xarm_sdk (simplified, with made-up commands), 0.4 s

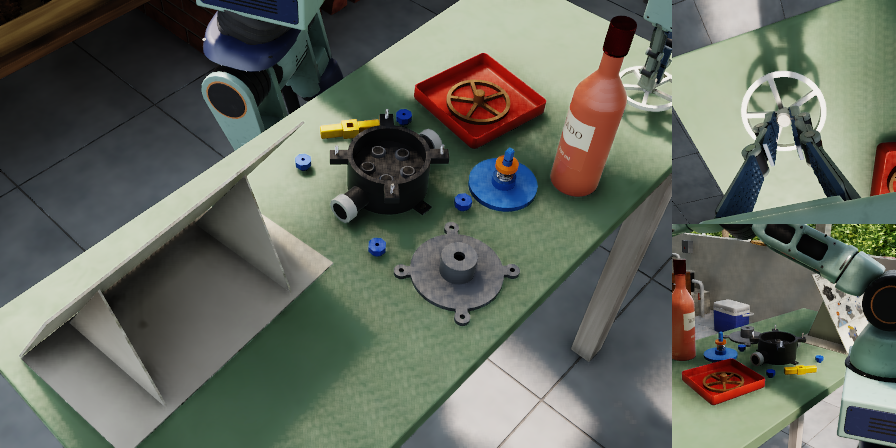R 701 14 70, 1 -1 -100, -42 -91 0, 17. Camera 590 -1219 992, -23 60 -77, 93 36 0
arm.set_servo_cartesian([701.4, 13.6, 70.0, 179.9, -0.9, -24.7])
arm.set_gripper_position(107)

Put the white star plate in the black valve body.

arm.set_servo_cartesian([624.3, -23.6, 115.4, 180.0, -0.6, -28.5])
arm.set_gripper_position(65)
